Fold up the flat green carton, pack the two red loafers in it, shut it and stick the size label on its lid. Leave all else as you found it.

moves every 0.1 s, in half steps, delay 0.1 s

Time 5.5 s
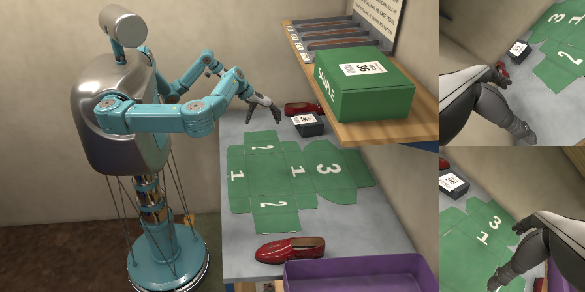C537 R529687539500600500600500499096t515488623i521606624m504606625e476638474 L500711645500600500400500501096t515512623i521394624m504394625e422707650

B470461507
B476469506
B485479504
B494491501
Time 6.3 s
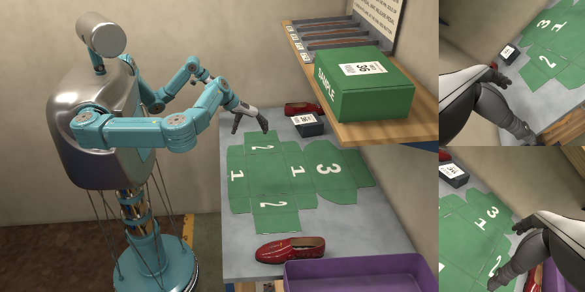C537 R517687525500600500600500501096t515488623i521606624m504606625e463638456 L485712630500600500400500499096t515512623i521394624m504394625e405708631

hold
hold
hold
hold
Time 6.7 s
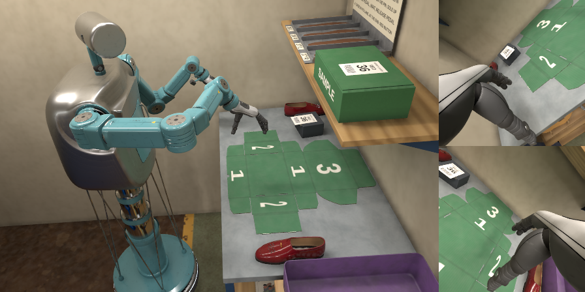C537 R517687524500600500600500501096t515488623i521606624m504606625e463638456 L485712630500600500400500499096t515512623i521394624m504394625e405708631

hold
R500504500e502512501 L500504500
R502514501e503538499 L500514500e496508511
R500528500e504568500 L500528500e493518519
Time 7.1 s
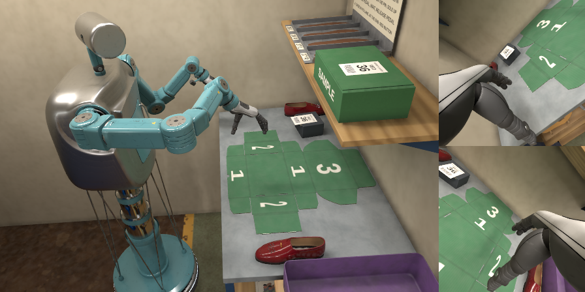C537 R517688524500600500600500501096t515488623i521606624m504606625e464641456 L485713630500600500400500499096t515512623i521394624m504394625e405708631

R500542500e506588501 L502540501e493530519
R501554498e506596501 L500552500e493538516
R502558501e507594504 L501558498e489540514
R500552500e507582504 L500552500e492538514
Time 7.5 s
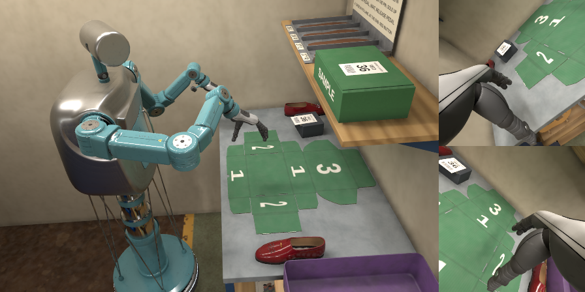C537 R517697524500600500600500501096t515488623i521606624m504606625e465655456 L485721630500600500400500499096t515512623i521394624m504394625e404713634

R500544500e507572504 L500544500e497538512
R500544500e507570504 L500542500e500538512
R499546502e506570506 L500544500e500538512
R500544500e508570507 L500544500e499536513
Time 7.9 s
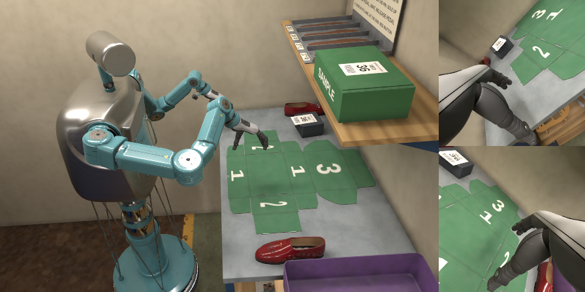C537 R517707524500600500600500501096t515488623i521606624m504606625e466672457 L485731630500600500400500499096t515512623i521394624m504394625e402722637

R500542500e508572507 L500544500e499536513
R500542500e507576509 L500544500e498536515
R500540500e507576511 L500538500e499534518
R500530500e508570514 L500528500e504530521
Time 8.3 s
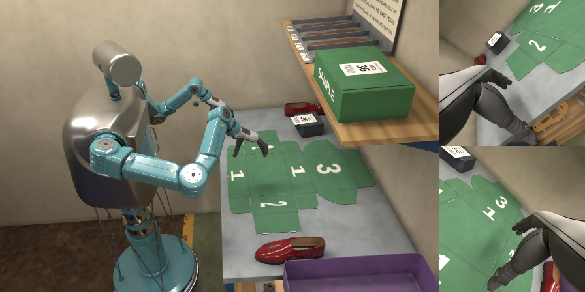C537 R517717524500600500600500501096t515488623i521606624m504606625e468691458 L485742630500600500400500499096t515512623i521394624m504394625e401731641

Re502554515 L499514502e502514520
Le499500513
hold
hold
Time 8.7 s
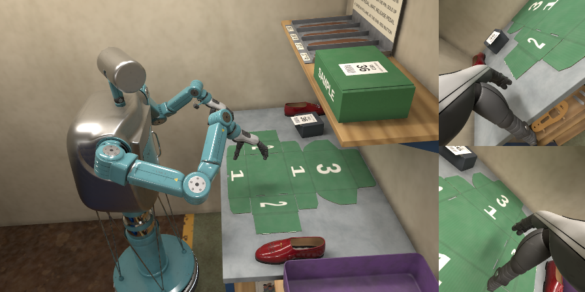C537 R517718524500600500600500501096t515488623i521606624m504606625e468698460 L485743630500600500400500499096t515512623i521394624m504394625e402733644

hold
R500502500
hold
Lt500504499i500495498m500498499
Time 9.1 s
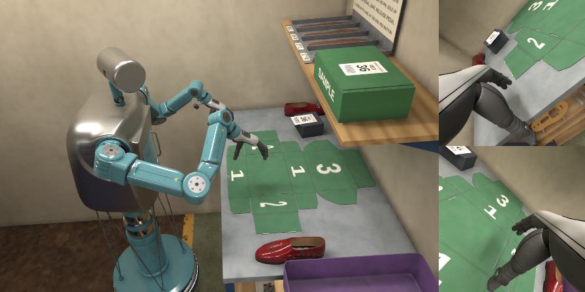C537 R517719524500600500600500501096t515488623i521606624m504606625e468698460 L485743630500600500400500499096t515512623i521394624m504394625e402733644

Lt497512494i500486493m500491495
Lt501519488i500483489m500484490
Lt503519486i500481485m500484488
Lt501513489m500485488
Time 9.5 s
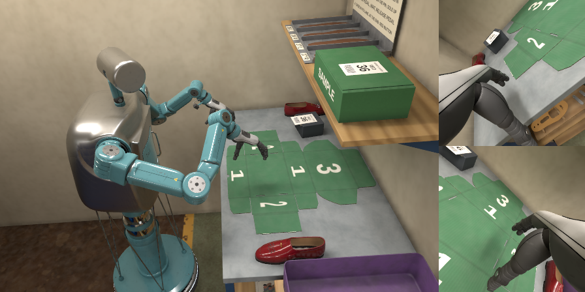C537 R517719524500600500600500501096t515488623i521606624m504606625e468698460 L485743630500600500400500499096t515527615i521381617m504382618e401733644

Lt500507494m500490492
Lt497502497i500497497
Lt498501499
Lt500500499
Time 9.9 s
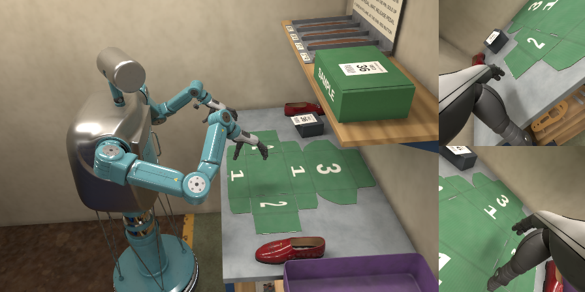C537 R517719524500600500600500501096t515488623i521606624m504606625e468698460 L485743630500600500400500499096t514536607i521370607m504370608e401733644

Rt500496499i500505498m500502499
Rt498488494i500514493m500509495
Rt501481489i500518489m500517489
Rt501481486i500515488m500518487
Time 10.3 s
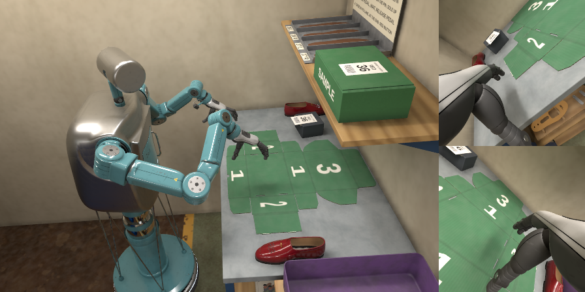C537 R517719524500600500600500501096t514480620i521613621m504612622e468698460 L485743630500600500400500499096t515536606i521370607m504370608e401733644

Rt502487489i500514488m500511491
Ri500509490m500509492
Rt498498497m500505496
Rt499499499i500502498
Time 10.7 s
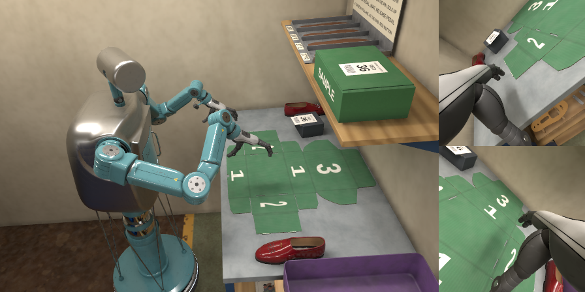C537 R517719524500600500600500501096t516464607i521629608m504628610e468698460 L485743630500600500400500499096t515536606i521370607m504370608e401733644

R504506493 L508502498
R524524468498496503500 L540508491501502503500
R543544439498494508500 L576514485500502504500
R553558422498494508500 L595518482500502507500
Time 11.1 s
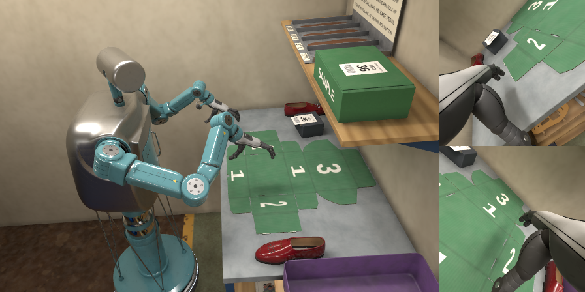C537 R519722520498600499600502502096t515464607i521630607m504630609e467699459 L490744629499600500400499500096t515536606i521370607m504370608e405733643

R550562420499496506500 L598520479501504505500
R546560418500498504500 L597522478500504504500
R547560416501498505500 L596522476500504504500
R547558414 L597522474500504504500
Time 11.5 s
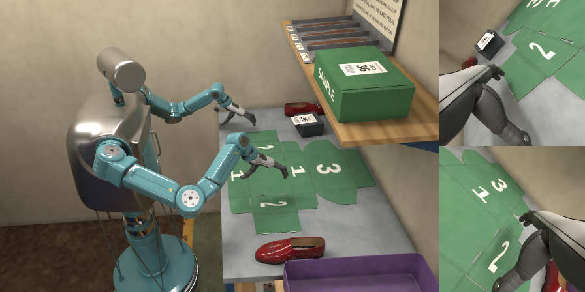C537 R530734503493600498600507505096t515464607i521630607m504630609e463702449 L510749625493600500400493502096t515536606i521370607m504370608e424730639

R545556413501500503500 L598518472501506505500
R542556413501500503500 L597516469501504505500
R540556417502498504500 L595512470500504504500
R532556431501498505500 L584514473
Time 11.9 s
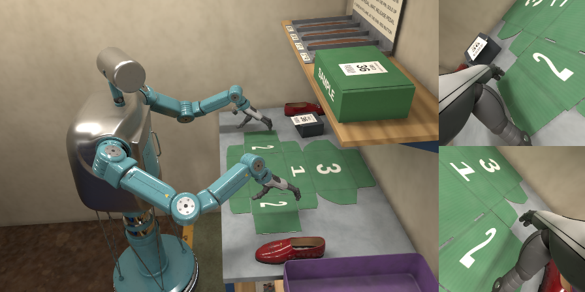C537 R540748483490599499599510507096t515464607i521630607m504630609e459705443 L533753618488599500401488506096t515536606i521370607m504370608e446722628

R523550449500496504500 L564516478500500500500
R511530474 L535512488
R502510492
hold
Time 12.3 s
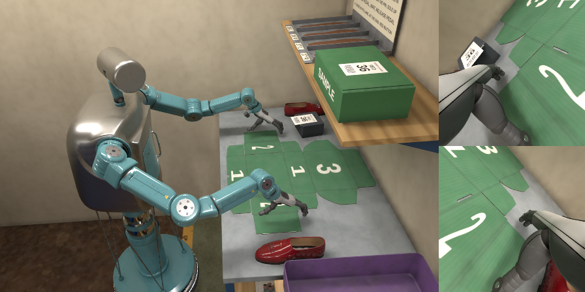C537 R543755476487599499599513508096t515464607i521630607m504630609e459706444 L541755615487599501401487506096t515536606i521370607m504370608e453717622

hold
R500502500 L500502500
R501512498 L501512498
R499524497 L499524497
